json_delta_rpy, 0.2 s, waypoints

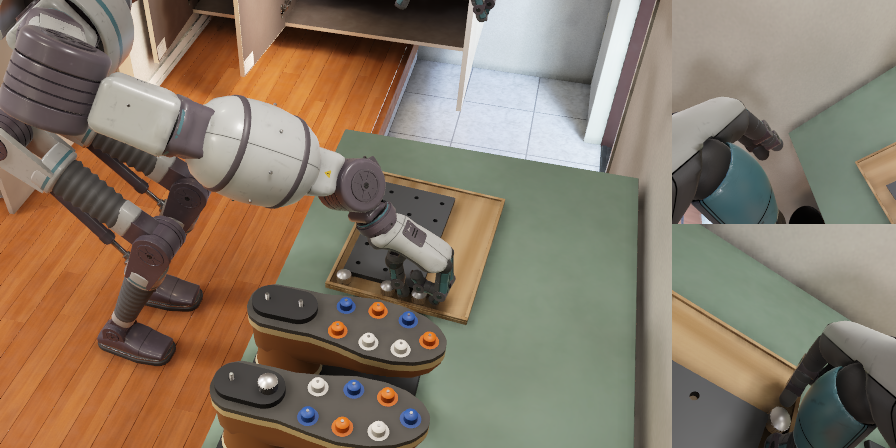R 816 -413 29, 1 1 -100, 100 -9 1, 18, tips 21 31 153, 23 85 155, 9 55 92. L 760 -24 346, 0 0 -100, -100 0 0, 119, tips 22 14 152, 30 -130 154, 6 -130 154. Base. Camera 922 -1331 1052, -19 70 -69, 97 26 0

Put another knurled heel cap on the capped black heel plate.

{"right": {"position": {"x": 0.4, "y": 0.7, "z": -0.9}, "rotation": {"roll": -0.1, "pitch": 0.1, "yaw": -0.4}, "grip": 0.09, "thumb": {"thumb_x": 0.0, "thumb_y": 5.0, "thumb_z": 0.0}, "index": {"index_x": 0.0, "index_y": -4.9, "index_z": 0.0}, "middle": {"middle_x": 0.0, "middle_y": 0.1, "middle_z": 0.2}}, "left": {"position": {"x": 0.2, "y": 0.2, "z": -0.4}}, "base": {"forward": 0.1, "left": 0.0, "turn_left": 0.0}}
